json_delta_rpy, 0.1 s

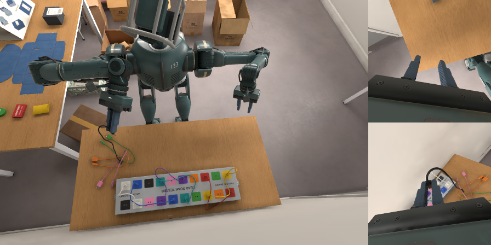R 453 -184 456, 78 -27 -56, -52 -78 -35, 11. L 315 398 256, 34 12 -93, -52 -80 -30, 42. Base. Camera 711 19 1045, -40 8 -91, 10 99 4

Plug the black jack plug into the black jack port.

{"right": {"position": {"x": -3.9, "y": -3.5, "z": 16.4}, "rotation": {"roll": -3.6, "pitch": -2.0, "yaw": 0.3}, "grip": 0.00}}
